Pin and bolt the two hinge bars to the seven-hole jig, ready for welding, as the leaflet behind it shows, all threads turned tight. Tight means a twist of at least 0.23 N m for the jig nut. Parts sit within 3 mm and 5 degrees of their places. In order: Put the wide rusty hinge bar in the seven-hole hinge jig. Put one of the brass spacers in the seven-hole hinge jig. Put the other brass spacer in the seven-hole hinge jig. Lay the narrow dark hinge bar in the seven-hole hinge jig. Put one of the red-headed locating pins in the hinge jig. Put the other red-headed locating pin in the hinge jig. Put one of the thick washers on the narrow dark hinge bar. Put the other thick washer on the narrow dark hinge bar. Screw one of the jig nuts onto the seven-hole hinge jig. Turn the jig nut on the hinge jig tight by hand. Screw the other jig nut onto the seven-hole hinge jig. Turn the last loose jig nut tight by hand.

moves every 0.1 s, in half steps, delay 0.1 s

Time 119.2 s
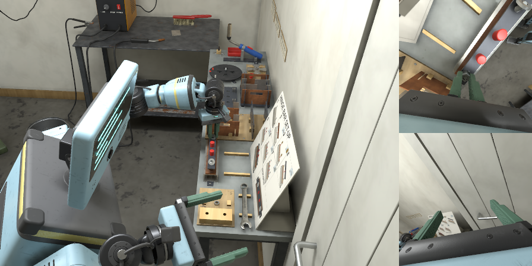C538 R518643364592507539536528411110e453681280 L515733543500600501401500488016e439690542

L498500499500606500500
L498500499500608500500
L498500499502608501500
L498500499501606498500
L498500499500606500500
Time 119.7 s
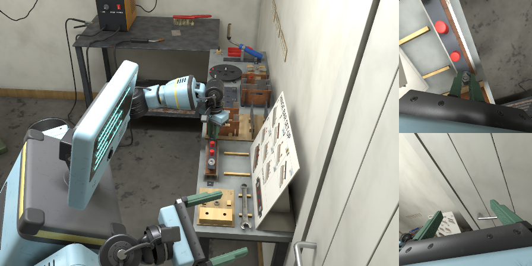C538 R518643364592507539536528411110e453681280 L516733543500600501436499577016e439691542

L498500499502600501510e500492500
L498500499500564500509
L500500500500522500500
hold
hold
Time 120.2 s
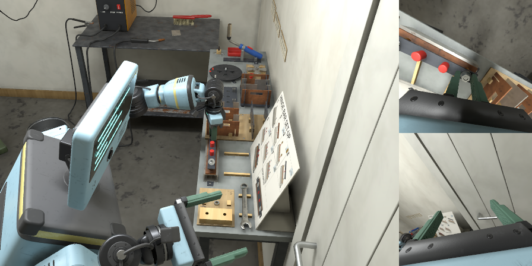C538 R518643364592507539536528411110e453681280 L515733543500600501480499598025e439690542

hold
L500500500500456500500
L500500500500410500500
L500500500500394500500
L500500500500394500500
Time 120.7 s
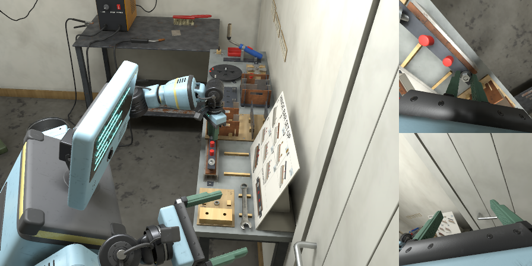C538 R518643364592507539536528411110e453681280 L515733543500600501433499574025e439690542

L500500500500394500500
L500500500498394499500
L500500500498394499500
L500500500500394500500
L500500500500394500500
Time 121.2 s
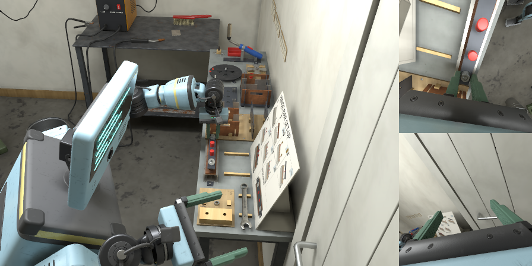C538 R518643364592507539536528411110e453681280 L515733543500600501402500483025e439691542

L500500500500394500500e496494502
L500500500500394500500
L500498500498394499500
L500500500498394499500
L500500500500394500500
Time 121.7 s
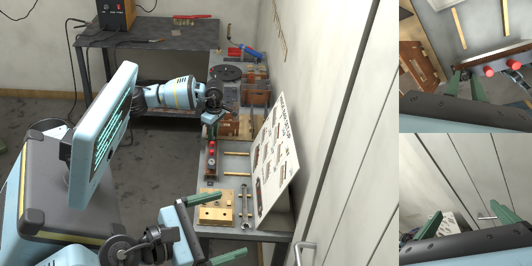C538 R518643364592507539536528411110e453681280 L515733543500600501462501408025e439690542

L500500500500394500500
L500500500500394500500
L500500500500394500500e500494500
L500500500500394500500
L500500500500394500500
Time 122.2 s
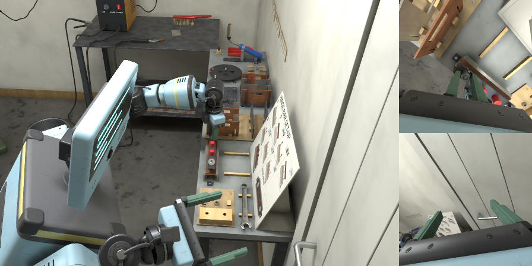C538 R518642364592507539536528411110e453681280 L515733543500600501558501418025e439689542

L500502500500394500500
L500500500500394500500
L500498500498394499500
Re500502500 L500500500498394499500e498492499
L500500500500394500500
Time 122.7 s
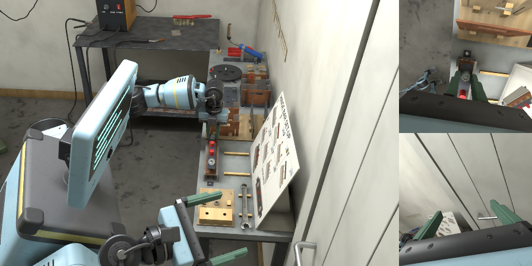C538 R518643364592507539536528411110e453681280 L515733543500600501600499505025e438689542

L500500500500392500500
L500498500500400500500
L500500500500438500500
hold
hold
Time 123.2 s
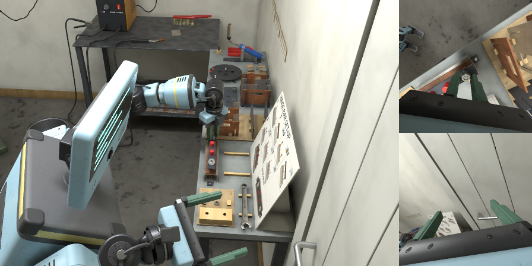C538 R518643364592507539536528411110e453681280 L515733543500600501574499567025e438688542

L500500500500500500475
hold
hold
hold
hold
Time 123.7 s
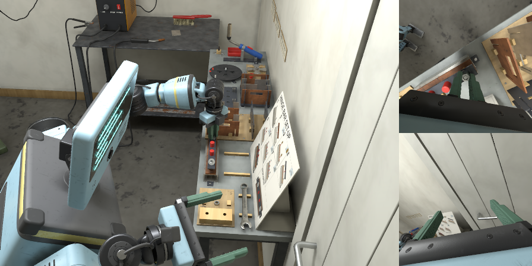C538 R518643364592507539536528411110e453681280 L516733543500600502574499567016e438688542

hold
L498500499499546502500
L498500499499590502500
L498500499500604500500
L498500499500606500500
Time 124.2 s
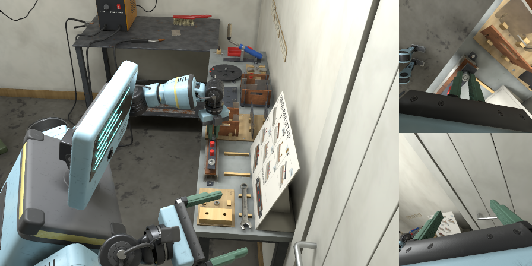C538 R518643364592507539536528411110e453681280 L516733543500600501598500520016e439689542

L498500499500606500500
L500500500500606500500
L500500500500606500500e500496497
L500500500500606500500
L500500500501606498500
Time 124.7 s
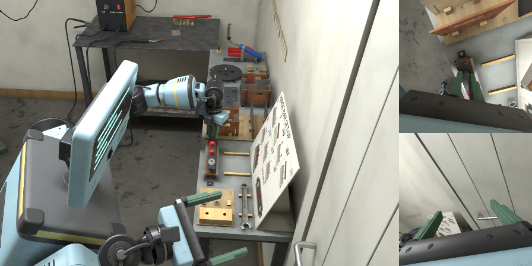C538 R518642364592507539536528411110e453681280 L515733543500600501569500428016e439689542

L500500500501606498500
L500500500502606501500
L500500500502606501500
L501500498500606500500
L501500498500606500500
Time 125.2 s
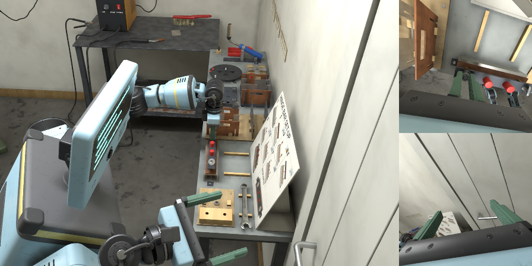C538 R518643364592507539536528411110e454681280 L515733543500600501477501403016e439690542

L500500497500608500500
L500500497500608500500e499496502
L500500497500606500500
L500500497500606500500
L500500497501606498500
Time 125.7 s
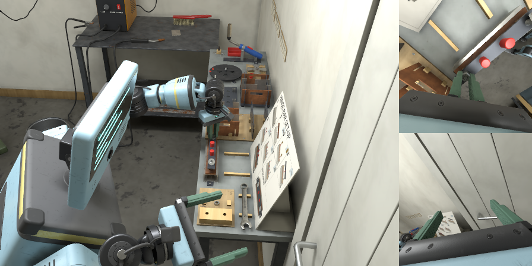C538 R518643364592507539536528411110e453681280 L515733543500600501405500468016e439690542

L500500497501606498500
L500500497500606500500
L500500497500606500500
L500500497500608500500
L500500497502608501500e500494500
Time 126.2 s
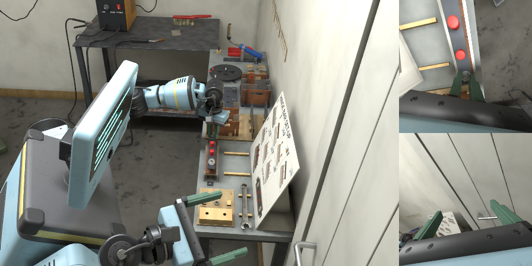C538 R518643364592507539536528411110e453681280 L516733543500600501422500563016e439691542

L498500499502606501500
L498500499502598501510
L498500499500562500509
L498500499500522500500
hold
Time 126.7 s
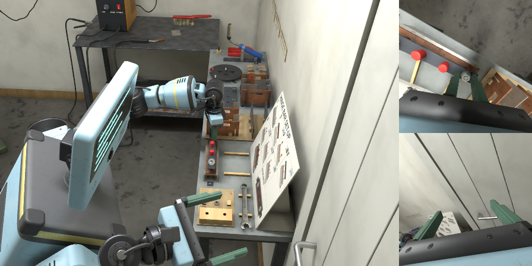C538 R518643364592507539536528411110e453681280 L515733543501600501480499598025e439691542

hold
hold
L500500500500454500500
L500500500500410500500
L500500500500396500500
L500500500500394500500
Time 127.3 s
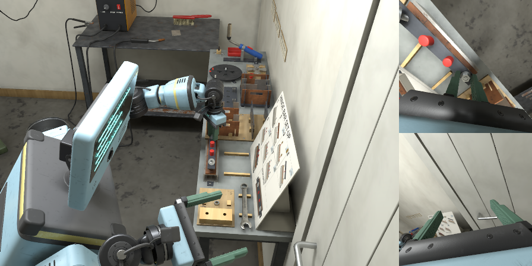C538 R518643364592507539536528411110e453681280 L515733543500600501433499574025e439691542

L500500500498394499500
L500500500498394499500
L500500500500394500500e500492500
L500500500500394500500
L500500500498394499500
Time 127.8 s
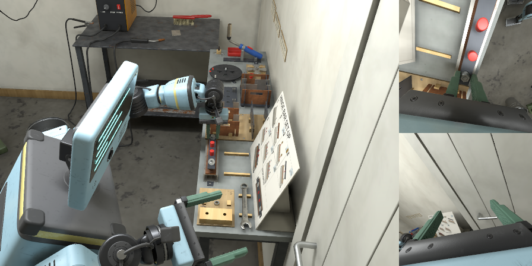C538 R518642364592507539536528411110e453681280 L515733543500600502401500483025e439690542

L500502500498394499500
L500500500500394500500
L500500500500394500500
L500500500500392500500
L500500500498392499500
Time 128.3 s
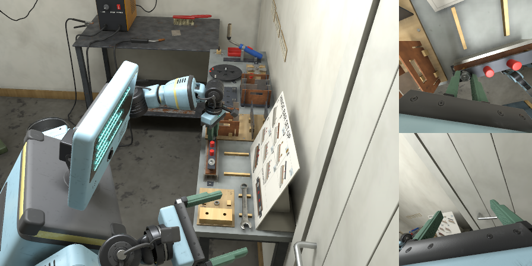C538 R518643364592507539536528411110e453681280 L515734543500600501462501407025e439690542

L500500500498394499500e499492502
L500500500500394500500
L500500500500394500500
L500502500500394500500
L500500500500394500500
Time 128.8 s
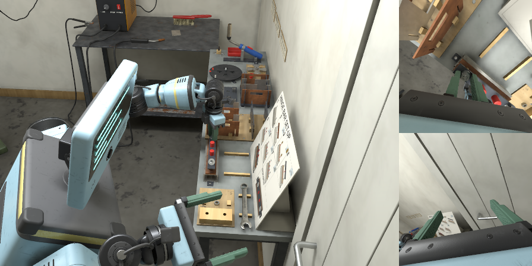C538 R518643364592507539536528411110e454681280 L515734543500600501558501419025e438689542

L500498500500394500500
L500498500498394499500
L500500500498394499500
Re499500502 L500502500500394500500e498492499
L500500500500394500500
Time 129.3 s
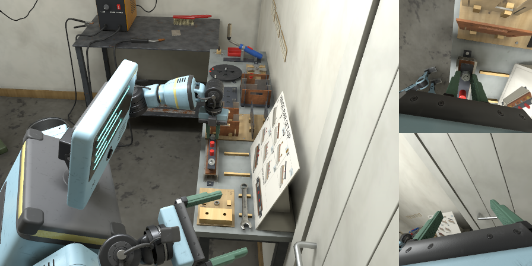C538 R518643364592507539536528411110e453681280 L515734543500600501600500506025e438689542

L500498500500394500500
L500498500500402500500
L500502500500438500500
hold
hold
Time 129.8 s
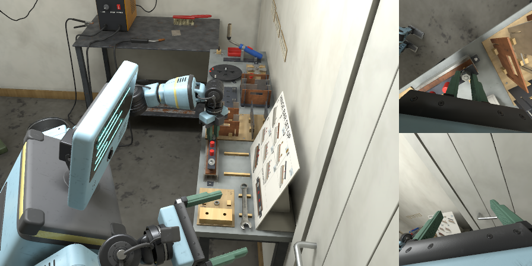C538 R518643364592507539536528411110e453681280 L515734543500600502574499567025e438688542

L500500500500500500475
hold
hold
hold
hold
